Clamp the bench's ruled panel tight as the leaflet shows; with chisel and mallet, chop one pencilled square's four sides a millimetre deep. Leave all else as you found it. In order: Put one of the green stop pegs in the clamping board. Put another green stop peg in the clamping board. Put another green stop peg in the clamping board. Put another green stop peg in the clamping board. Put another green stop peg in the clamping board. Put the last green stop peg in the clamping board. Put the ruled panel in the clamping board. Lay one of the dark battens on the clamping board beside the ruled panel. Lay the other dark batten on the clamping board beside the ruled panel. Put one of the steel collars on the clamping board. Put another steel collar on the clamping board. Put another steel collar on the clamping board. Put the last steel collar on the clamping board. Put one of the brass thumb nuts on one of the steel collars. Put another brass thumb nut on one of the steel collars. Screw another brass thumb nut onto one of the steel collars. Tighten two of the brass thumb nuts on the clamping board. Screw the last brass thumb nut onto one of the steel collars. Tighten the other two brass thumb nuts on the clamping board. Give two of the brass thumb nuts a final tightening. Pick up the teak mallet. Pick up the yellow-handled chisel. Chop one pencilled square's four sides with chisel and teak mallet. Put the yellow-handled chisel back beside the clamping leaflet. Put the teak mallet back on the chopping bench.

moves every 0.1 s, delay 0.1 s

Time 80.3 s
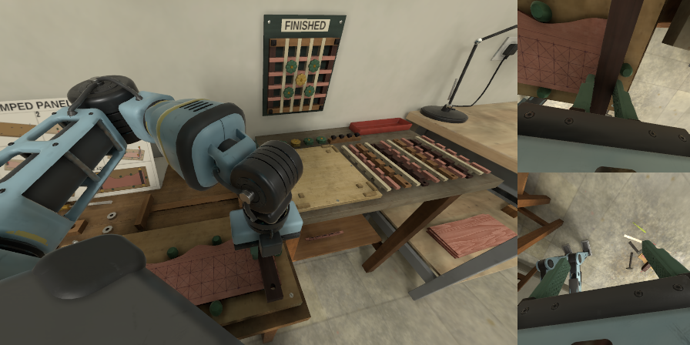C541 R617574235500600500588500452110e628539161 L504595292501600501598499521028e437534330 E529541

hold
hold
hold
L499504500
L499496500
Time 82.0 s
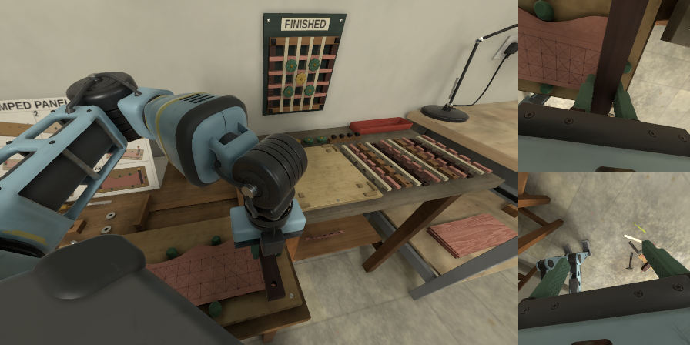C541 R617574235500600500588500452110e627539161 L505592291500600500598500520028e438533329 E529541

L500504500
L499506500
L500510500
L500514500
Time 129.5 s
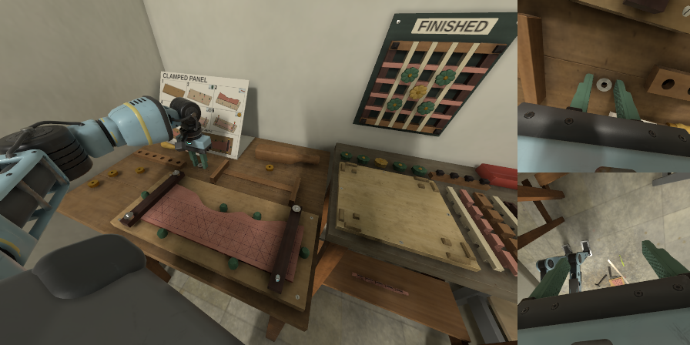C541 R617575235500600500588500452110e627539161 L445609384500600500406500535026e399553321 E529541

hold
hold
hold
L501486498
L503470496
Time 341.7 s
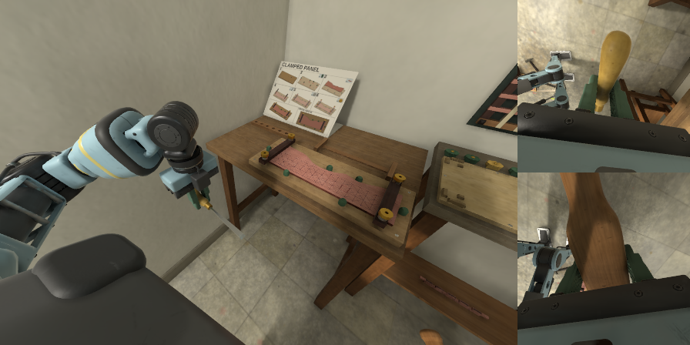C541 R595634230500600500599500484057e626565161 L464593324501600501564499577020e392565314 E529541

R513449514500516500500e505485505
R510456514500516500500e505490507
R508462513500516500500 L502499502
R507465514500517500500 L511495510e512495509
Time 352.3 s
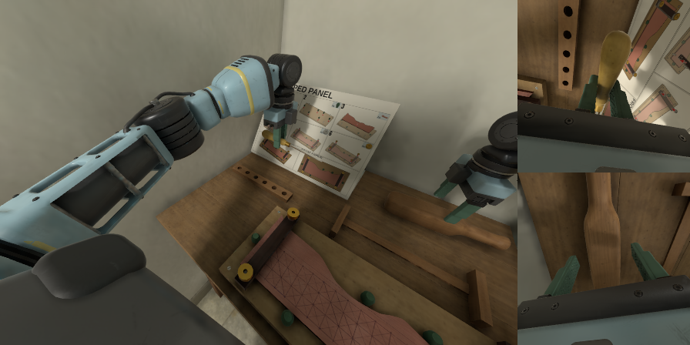C541 R623594320500600500469500405080e609547244 L519581376504600498563499577020e459542328 E529541

R514495491500453500486
R515496490500451500500
R515499490500451500500
R516499490500451500500
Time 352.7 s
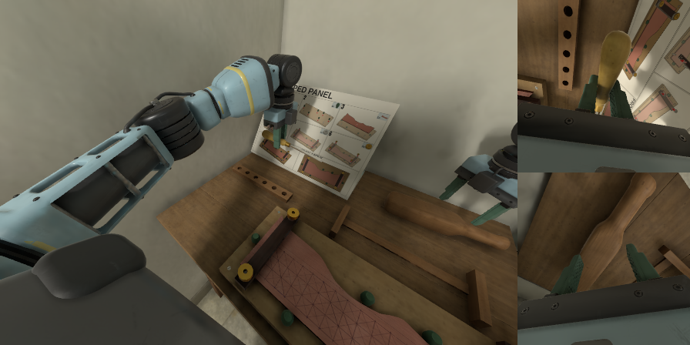C541 R628592317500600500529500404066e612546241 L519581376504600498563499577020e459542328 E529541

R516500489500451499500e508496491
R515501489500450499500
R515501490500450500500
R514502491500451500500
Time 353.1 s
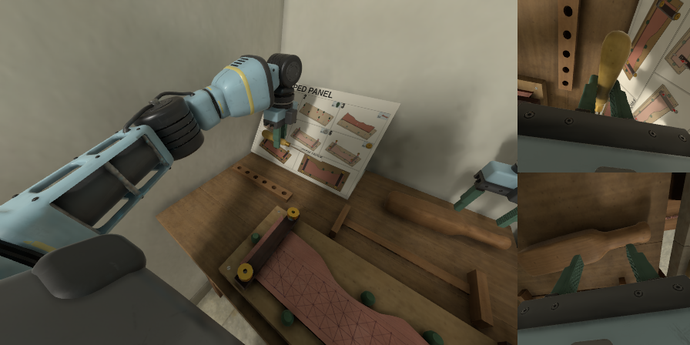C541 R636592311500600500590500457066e615545237 L519580376504600498563499577020e459542328 E529541

R514505491500451500500
R514507491500450500500
R513508491501451499500e506502493
R512509492501454499500e506501493
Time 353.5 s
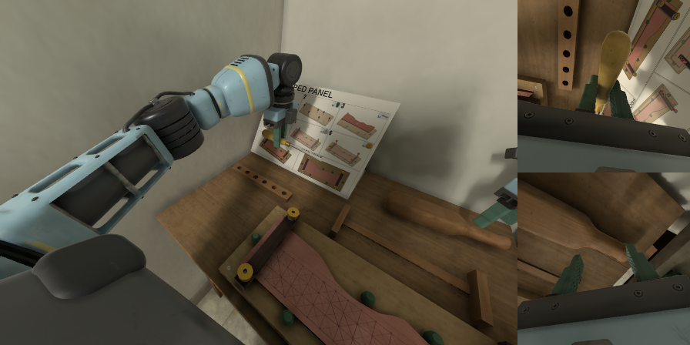C541 R641593308499600500598501519066e617546235 L519580376504600498563499577020e459542328 E529541

R511509493500460500500e503501496
R509508494500466500500
R506504496500474499500
R504504496500483499500
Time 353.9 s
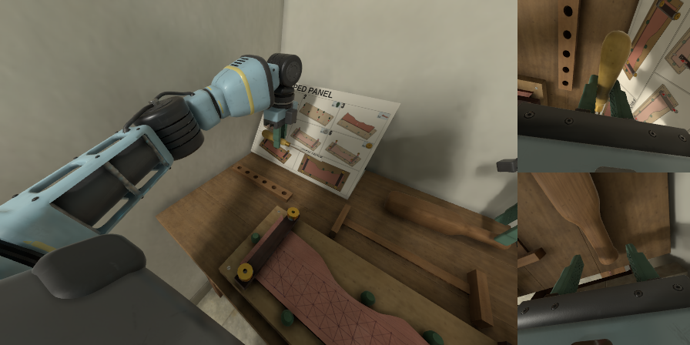C541 R646597304500600501566500575066e619547232 L519580376504600498563499577020e459542328 E529541

R502502498500490500500
hold
R500500500
hold
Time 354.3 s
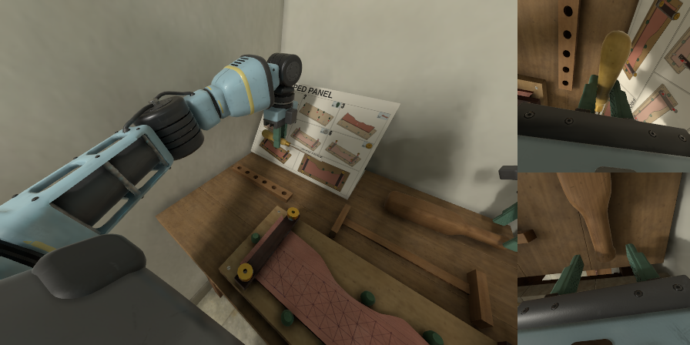C541 R647598304500600500556500583066e619547232 L519580376504600498563499577020e459542328 E529541

hold
R497509503500500500490
R494518505
R495521504
R498518502
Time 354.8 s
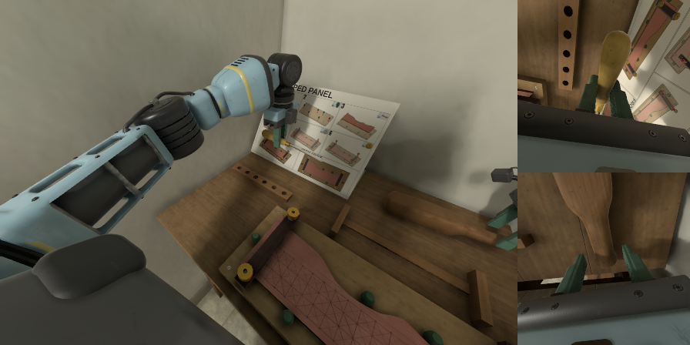C541 R645603305500600500556500583056e618550233 L519580376504600498563499577020e459542328 E529541

R499516500
R500515500
R500509500
hold
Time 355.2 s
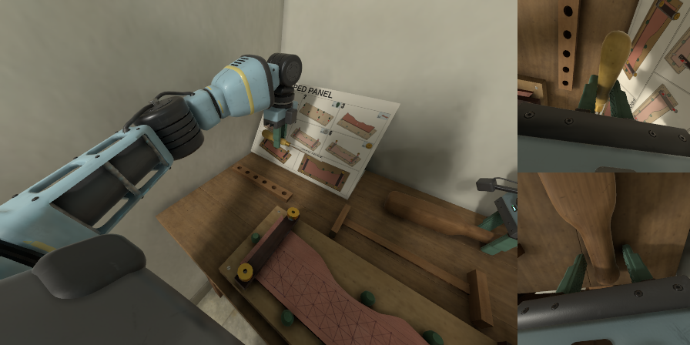C541 R645610305500600500556500583056e618553233 L519580376504600498563499577020e459542328 E529541

hold
R500500500500500500460
R500500500500500500460
R500500500500500500460
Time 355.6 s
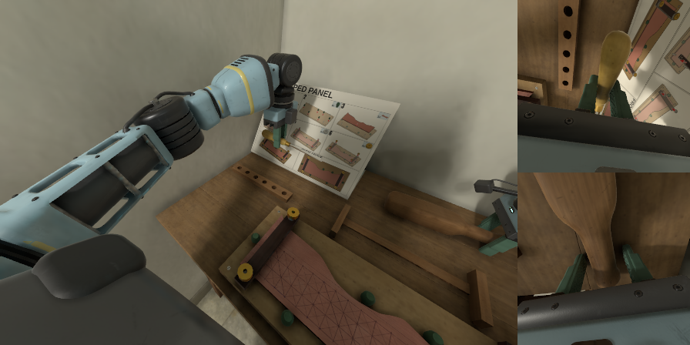C541 R645610305500600500556500583054e618553233 L519580376504600498563499577020e459542328 E529541

R500500500500500500461
hold
hold
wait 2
R500496500503500496500
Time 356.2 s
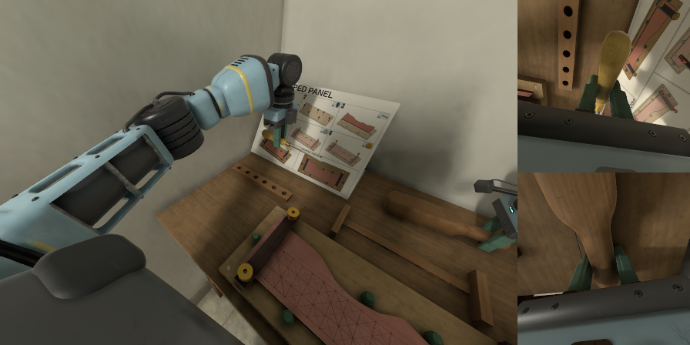C541 R645610305500600500556500583033e618553233 L519580376504600498563499577020e459542328 E529541

R500492500506500491500
R499488499509499487500
R498486499511499486500e516492469
R497486499512498486500
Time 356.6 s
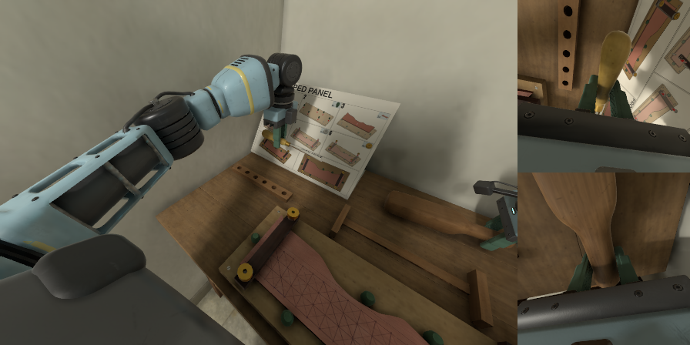C541 R645607305515598510555483582033e622553225 L519580376504600498563499577020e459542328 E529541

R497485500512497486500
R497486500512497486500
R496486500512497486500
R496487499512496486500
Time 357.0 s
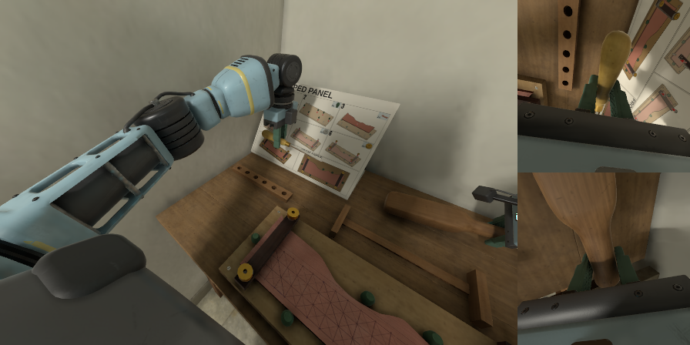C541 R644600305538588530544454577033e628551212 L519581376504600498563499577020e459542328 E529541

R496488499512496486500
R496489499512496487500
R496490499512495487500
R495490499512495487500
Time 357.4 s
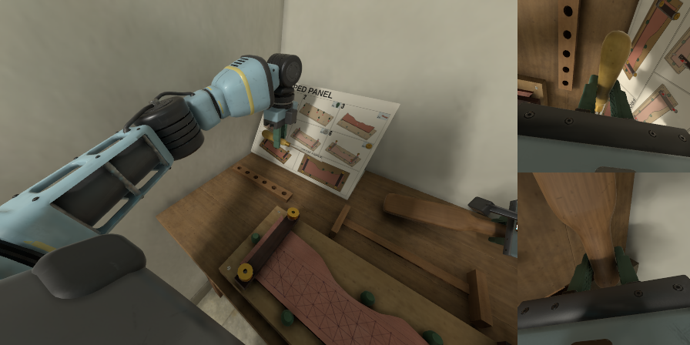C541 R642595305552571548529433569033e630552203 L519581376504600498563499577020e459542328 E529541

R495491499512495487500
R495492499513494487500e502504485
R496493498513494487500
R496494498513494487500
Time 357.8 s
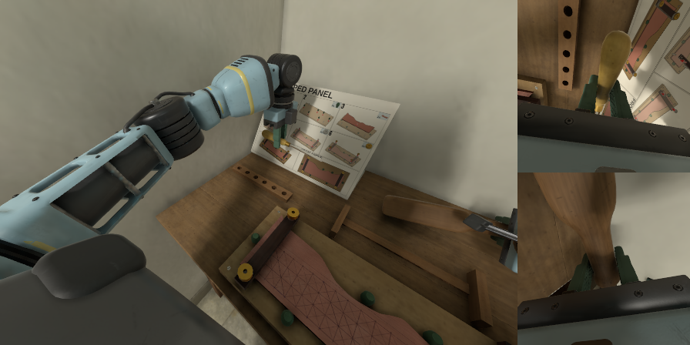C541 R640592305559552562512418557033e631554198 L519580376504600498563499577020e459542328 E529541

R497495498513494488500
R497495498513494488500
R497492498513495489500
R498477499512497495500
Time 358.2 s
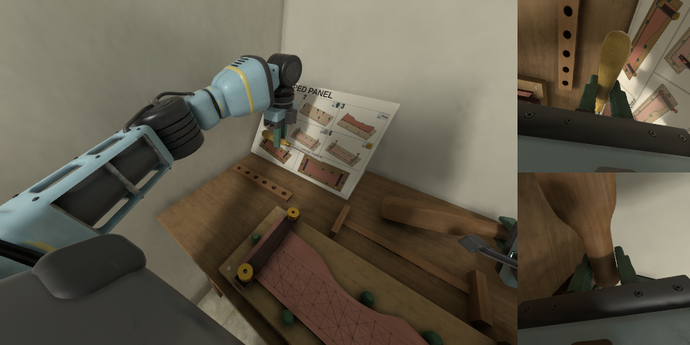C541 R639590304561527575494408539033e631558192 L519581376504600498563499577020e459542328 E529541

R499458499510499502500
R500445500510501507500e502482494
R500442500510502509500e502480496
R500441500510503510500e501483499
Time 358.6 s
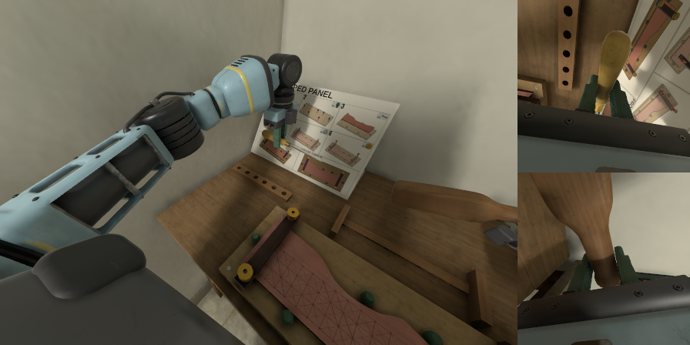C541 R639569303560517578497403524033e632554188 L519581376504600498563499577020e459542328 E529541

R500443500509502509500e501484499
R500451500508502508500
R500463500507502507500
R500479500
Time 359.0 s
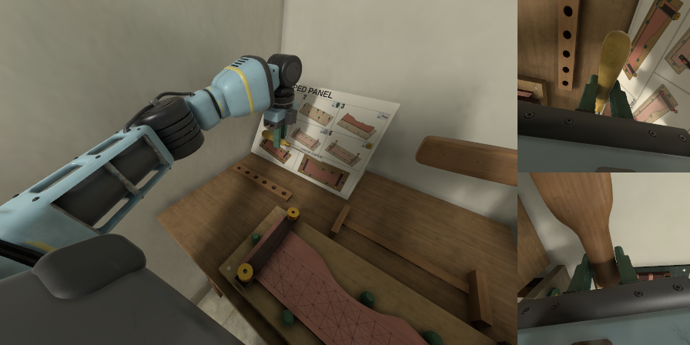C541 R638550303560516578507401514034e632549188 L519581376504600498563499577020e459542328 E529541

R500492500502500502500
hold
hold
hold
B498498499
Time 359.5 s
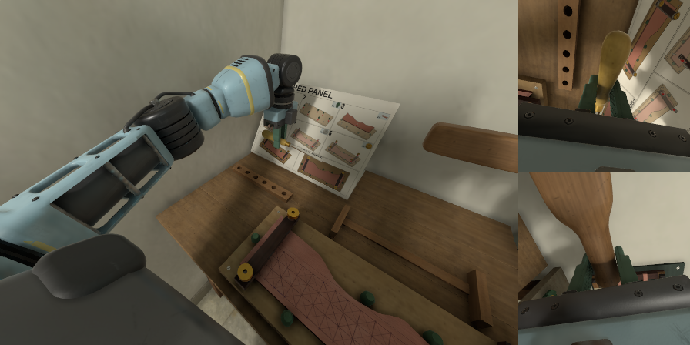C541 R638547303560515578509401512033e632547188 L519581376504600498564499577020e459542328 E529541

B495494498
B491490496
B487486495
B484482493
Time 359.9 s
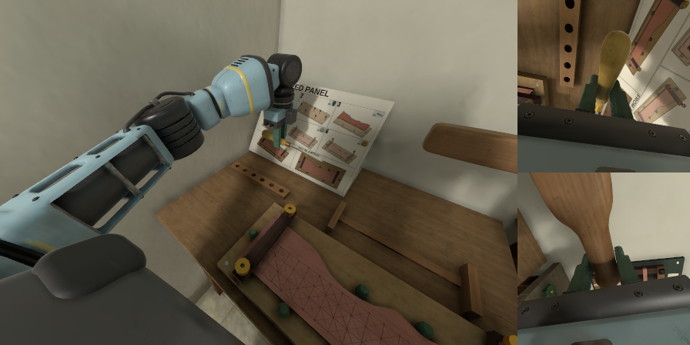C542 R639547303560515578509401513034e632547189 L519581376504600497563499577020e459542328 E529541

B481479492
R500499499502500502500 B477476491
B474473490
B472470488
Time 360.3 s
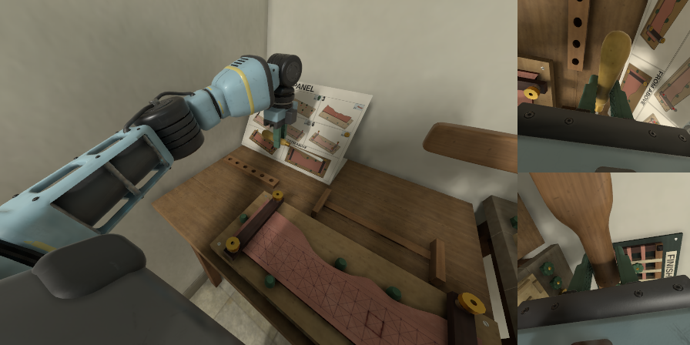C542 R639547303560515578509401512034e631548191 L519581375504600497563500577020e458542329 E529541

B470467487
B468465487
B467464486
B466463486
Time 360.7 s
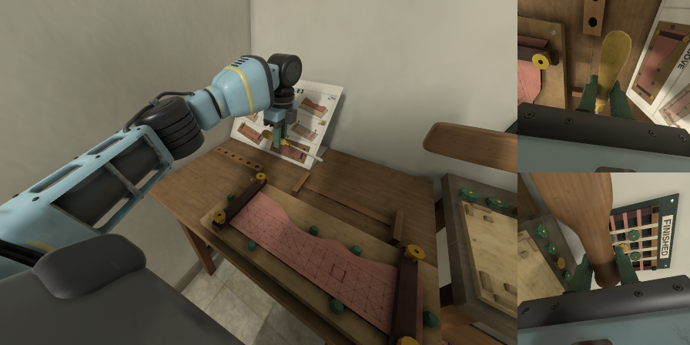C541 R638547303560515578509401512034e632548188 L519581376504600498563499577020e459542328 E529541

B465462486
B464462485
R500499499 B464462485
B465463486
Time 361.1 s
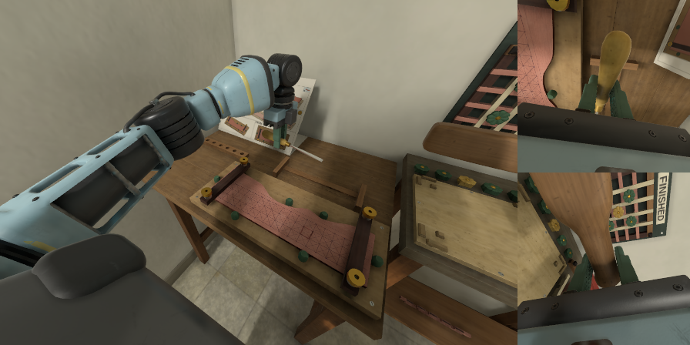C541 R638547303560515578509401512034e631548192 L519581376504600498563499577020e457542330 E529541

B467464486
B468466486
B470467487
B472469489
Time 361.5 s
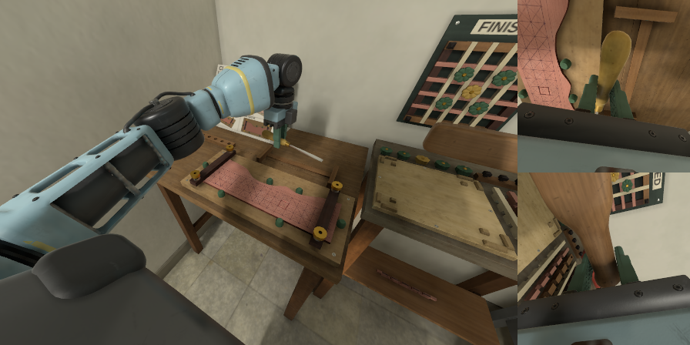C541 R638547303560515578509401512034e631548191 L519581376504600498563499577020e458542330 E529541

B474472490
B477475490
B480478491
B483482493
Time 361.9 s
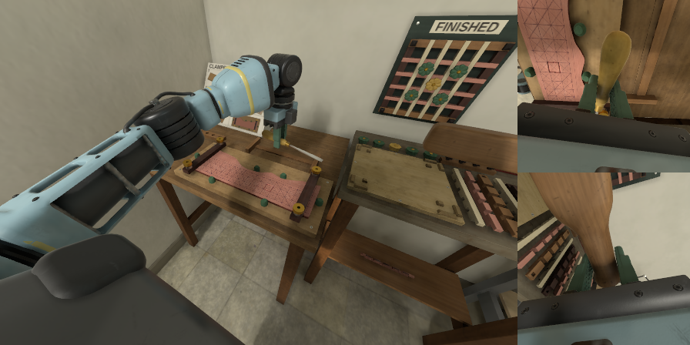C541 R638547303560515578509401512034e631548191 L519580376504600498563499577020e458542329 E529541

B487486495
B490490496
B494493497
hold
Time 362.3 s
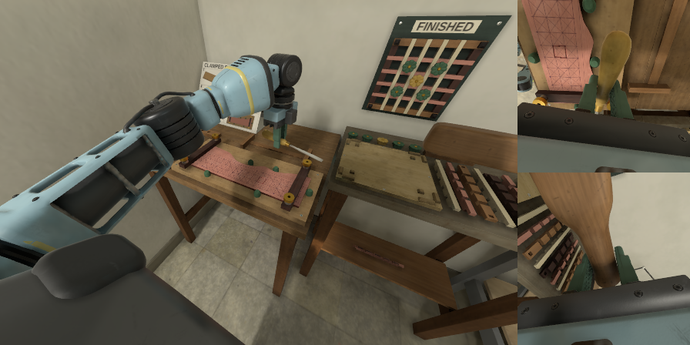C541 R638547303560515578509401512034e632548189 L519580376504600498563499577020e459542328 E529541

hold
hold
hold
hold
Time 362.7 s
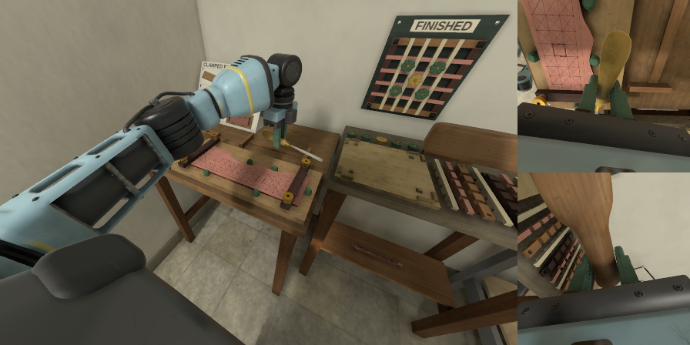C542 R638547303560515578509401512034e632548188 L519581376504600497563499577020e459542328 E529541

hold
hold
hold
L498497498503504499500
L497494497506509499500
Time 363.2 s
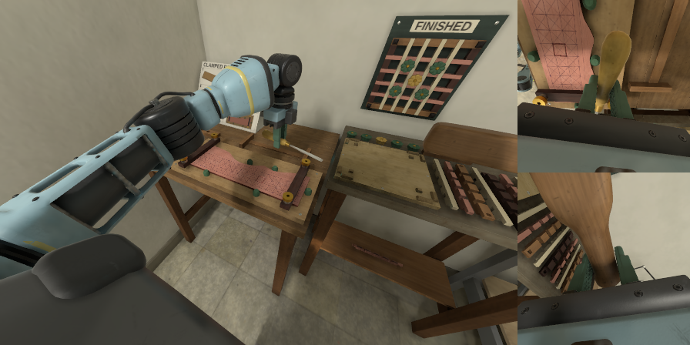C541 R639547303560515578509401512034e632548188 L519581376504600498563499577020e459542328 E529541

L496491496508512499500
L496489495509514498500
L495489495509515498500
L495489495509515498500
